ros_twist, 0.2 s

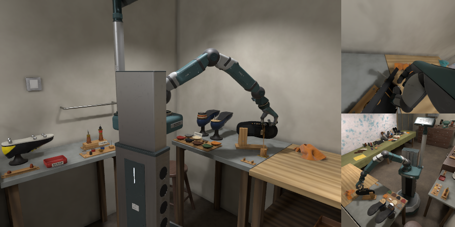R 549 -460 156, 9 20 -98, 48 -87 -13, 4, tips 18 33 107, 18 61 108, 7 43 74. Base. Camera -869 -701 495, 81 55 -19, 56 -83 0

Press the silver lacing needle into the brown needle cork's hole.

twist: {linear: {x: 0.000, y: 0.000, z: 0.000}, angular: {x: -0.02, y: 0.01, z: 0.02}}
gripper: {position: 0.002}
thumb: {thumb_x: 0.000, thumb_y: 0.012, thumb_z: 0.000}
index: {index_x: -0.001, index_y: -0.013, index_z: 0.000}
middle: {middle_x: 0.000, middle_y: 0.000, middle_z: 0.000}
cmd_vel: {linear: {x: 0.000, y: 0.000}, angular: {z: 0.00}}
